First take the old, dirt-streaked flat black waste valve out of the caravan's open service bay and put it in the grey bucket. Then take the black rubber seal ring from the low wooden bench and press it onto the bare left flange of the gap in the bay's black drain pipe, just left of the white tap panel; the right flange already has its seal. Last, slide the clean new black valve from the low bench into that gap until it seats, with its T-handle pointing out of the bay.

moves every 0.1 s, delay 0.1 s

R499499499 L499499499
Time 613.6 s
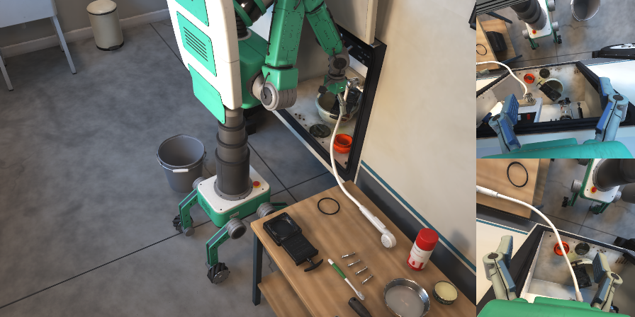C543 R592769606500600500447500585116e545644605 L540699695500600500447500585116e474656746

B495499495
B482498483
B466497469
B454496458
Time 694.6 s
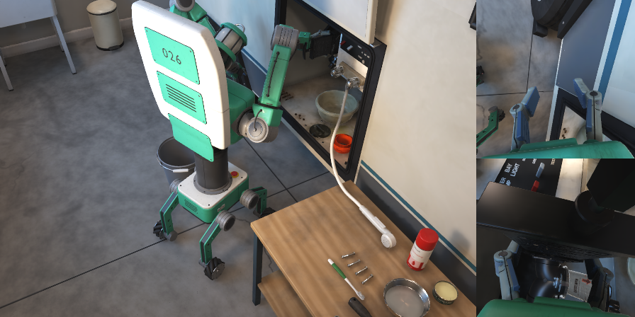C543 R603758710597500475500600500097e546719648 L504835757534583545549444566059e435726753

R510498499
R510498502
R510498504
R510498503
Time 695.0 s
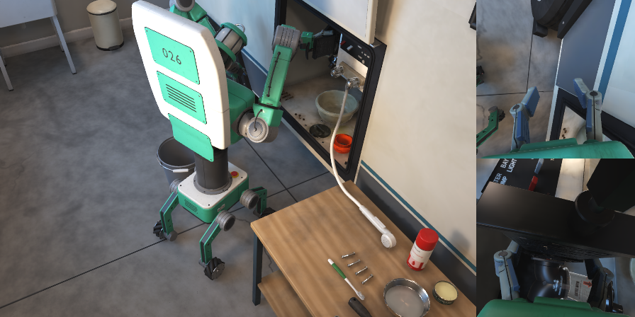C543 R608758711597500474500600500097e548720648 L504835757534583545549444566059e435726753

R506498501
hold
hold
hold
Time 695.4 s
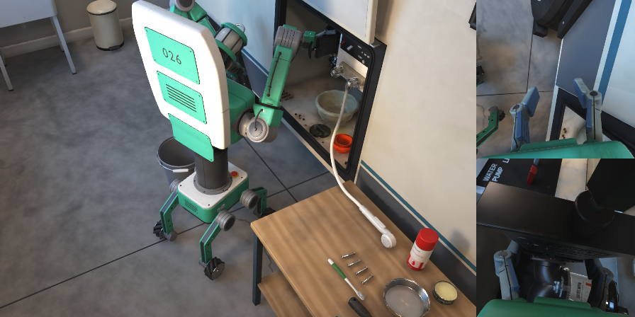C543 R610758711597500475500600500097e548720649 L504835757534583545549444566059e435726753

R503498500
R507498502
R510498504
R510498504
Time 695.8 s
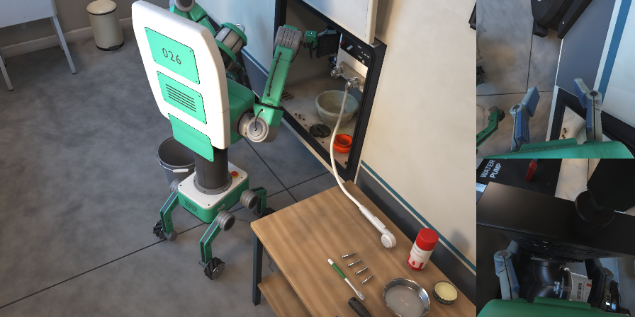C543 R612758713597500474500600500097e549721650 L504835757534583545549444566059e435726753

R508498503
R508497503e508507504
hold
R502498499
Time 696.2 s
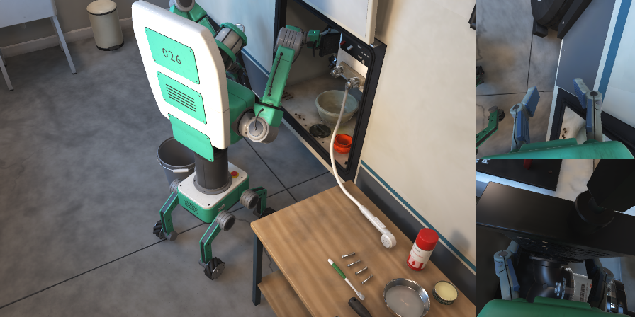C543 R615758714597500474500600500097e551723651 L504835757534583545549444566059e435726752

hold
hold
R507498502
R514498506
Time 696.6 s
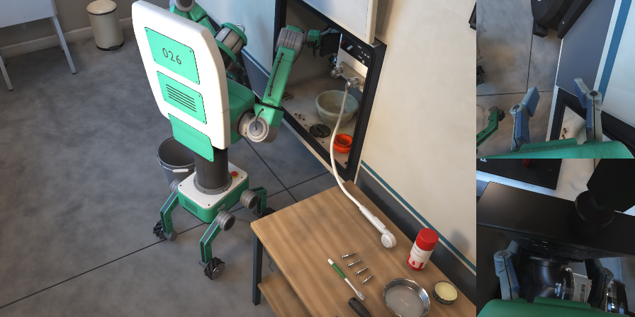C543 R616758715597500475500600500097e552724651 L504835757534583545549444566059e435726752

R517498507
R516498507
R515498507
R516498507
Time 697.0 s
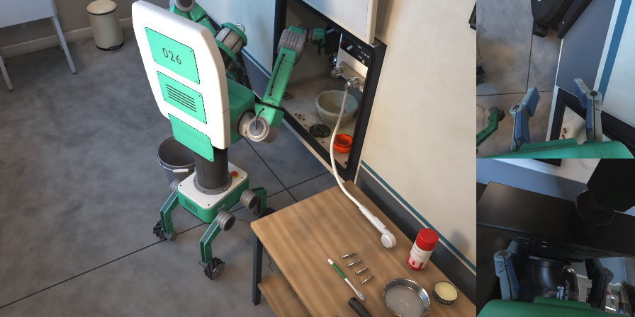C543 R623758718597500474500600500097e554728654 L504835757534583545549444566059e435726752

R517498507
R516498507
R515498507e511515508
R515498507
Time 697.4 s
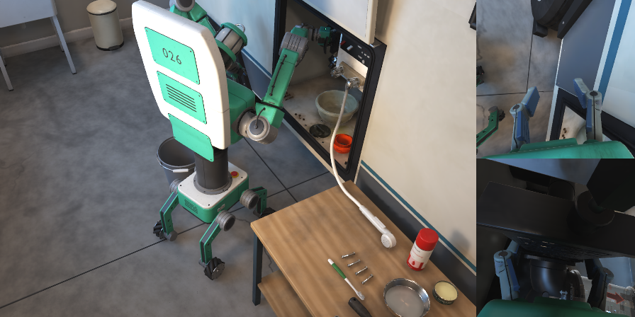C543 R630758722597500474500600500097e557732657 L504835757534583545549444566059e435726752

R514498505
R510497503
R506497502
R504498501
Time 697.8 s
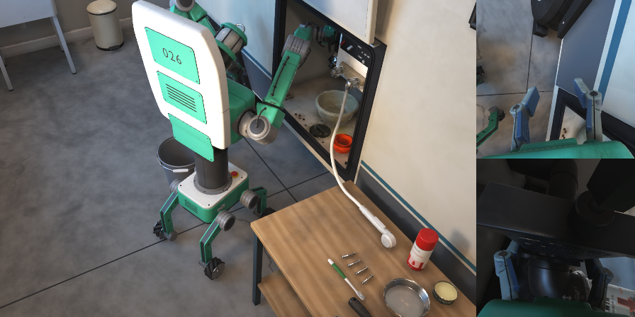C543 R635758724597500474500600500097e559736659 L504835757534583545549444566059e435726752

R504498501
R504498501
R504497501
R503498500
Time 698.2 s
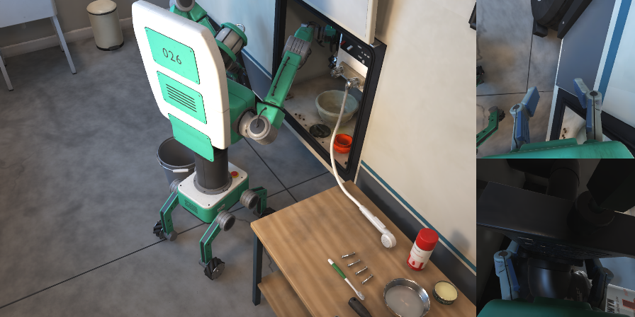C543 R637758726597500474500600500097e560738660 L504835757534583545549444566059e435726752

R503498500
R504498501
hold
hold
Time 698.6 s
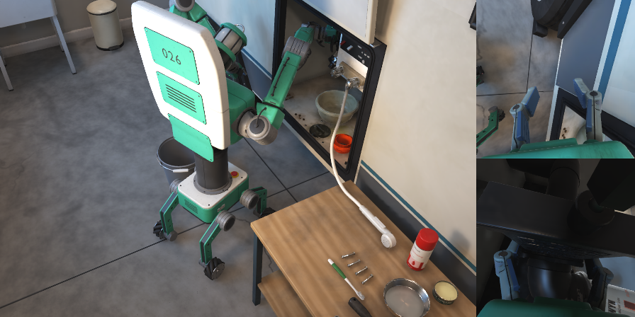C543 R637758725597500474500600500097e560738660 L504835757534582545549443566059e435726752

R503498501
R502498500
R500498499
R499498499
R498498498
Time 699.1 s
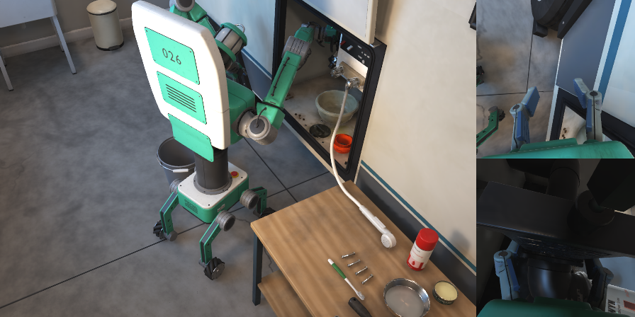C543 R637758725597500475500600500096e560737660 L504835757534583545549444566059e435726753

R496498498
hold
hold
R498498499
R500498500500500500519
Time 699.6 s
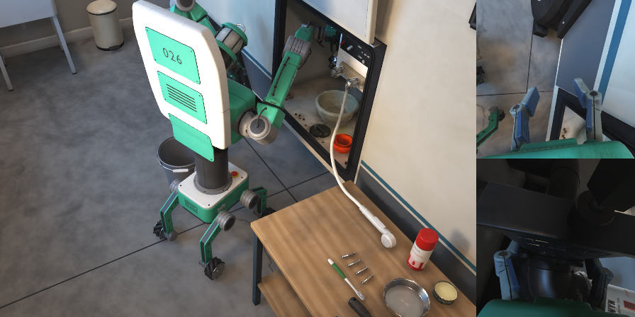C543 R637758725597500475500600500096e560737660 L504835757534583545549444566059e435726753

hold
hold
hold
hold
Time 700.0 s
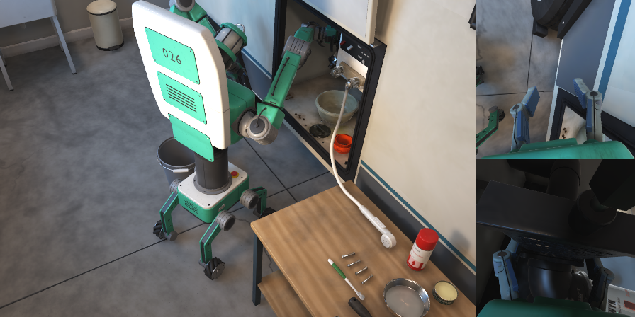C543 R637758726597500475501600500116e560737660 L504835757534583545549444566059e435726753

hold
hold
hold
R490499501
R479499503
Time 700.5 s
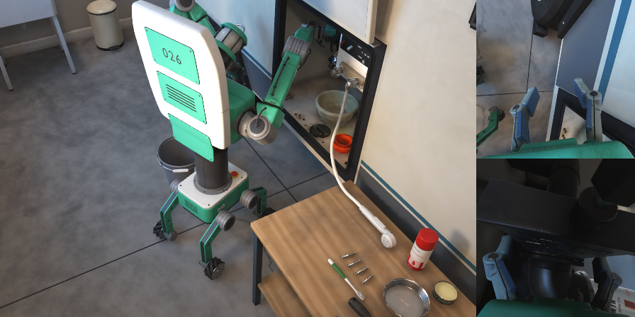C543 R636758726597500475500600500116e559737660 L504835757534583545549444566059e435726752

R470498503500497500500e490492499
R468498499500494500500
R465498493500491500500
R461498489500488500500
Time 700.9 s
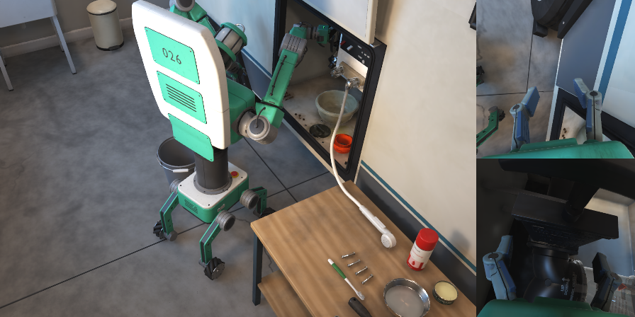C543 R624758727598499480501600500116e553730657 L504835757534583545549444566059e435726753

R456498484500486501500e485467472
R453498479500487501500e485469470
R450499475501489501500e482472471
R448499473501491501500e480475473
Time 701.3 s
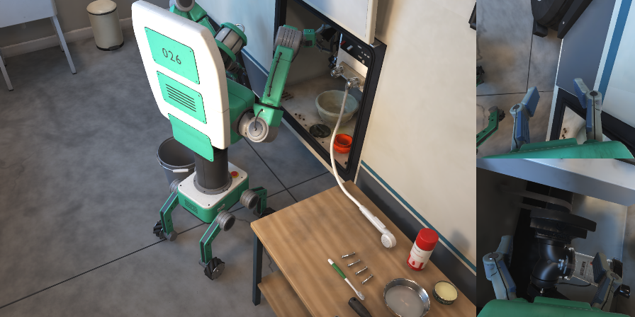C543 R603758719600499502501600500116e546716644 L504835757534583545549444566059e435726753

R447499471500491501500e479478473
R450498472500492500500e481482476
R468499482
R489499493500499501500
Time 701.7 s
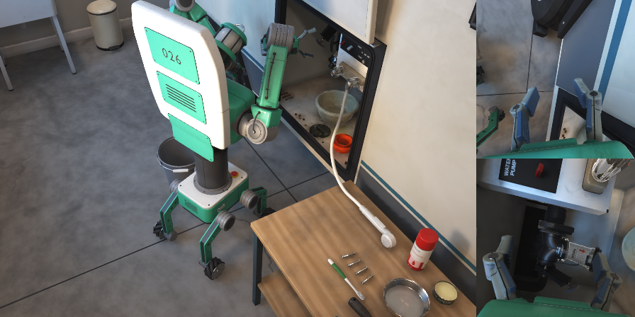C543 R584758709599499513501600500116e538708634 L504835757534583545549444566059e435726753

hold
hold
R500498498
hold
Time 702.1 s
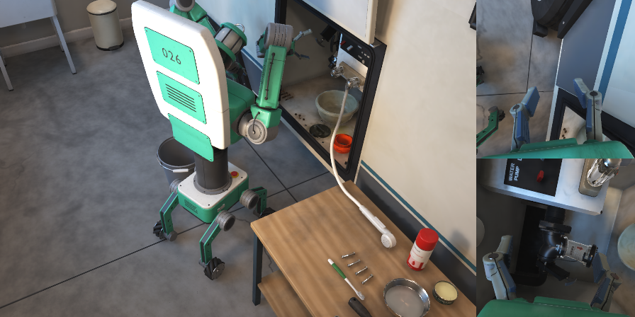C543 R583758709599500513500600500116e538708633 L504835757534583545549444566059e435726753

hold
hold
hold
hold
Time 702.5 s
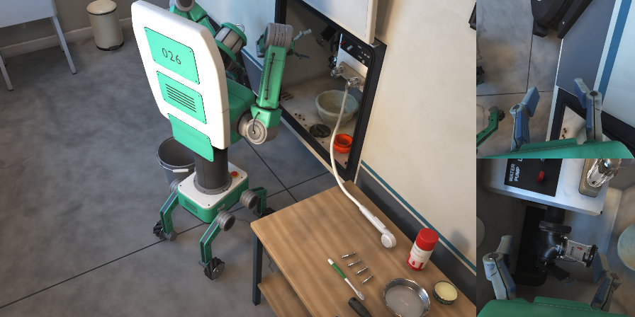C543 R583758709599500513500600500116e538708633 L504835757534583545549444566059e435726753

hold
hold
hold
hold
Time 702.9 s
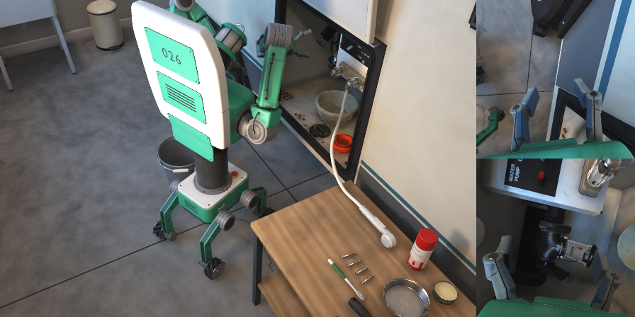C543 R583758709599500513500600500116e538708633 L504835757534583545549444566059e435726753

done
